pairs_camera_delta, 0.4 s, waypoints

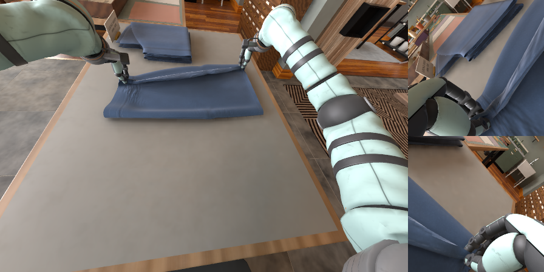R 161 -291 568, -11 53 84, -10 -85 52, 0, tips 13 37 102, 20 47 105, 3 48 105. L -256 -180 437, -11 53 84, 10 85 -52, 0, tips 16 -35 103, 17 -50 106, 4 -46 105. Base. Head -16 33. Camera 327, 12 -53 -84

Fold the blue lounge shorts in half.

R: position x=+0 y=-6 z=+4 rotation rx=-0.1 ry=-0.4 rz=+0.3 thumb thumb_x=+4 thumb_y=+22 thumb_z=-12 index index_x=-4 index_y=-18 index_z=-9 middle middle_x=+0 middle_y=-9 middle_z=-5 | L: position x=+0 y=-3 z=+3 rotation rx=-0.1 ry=-0.4 rz=+0.3 thumb thumb_x=+0 thumb_y=-23 thumb_z=-12 index index_x=-1 index_y=+21 index_z=-10 middle middle_x=+0 middle_y=+8 middle_z=-4 | base forward=+0 left=+0 turn_left=+0.0
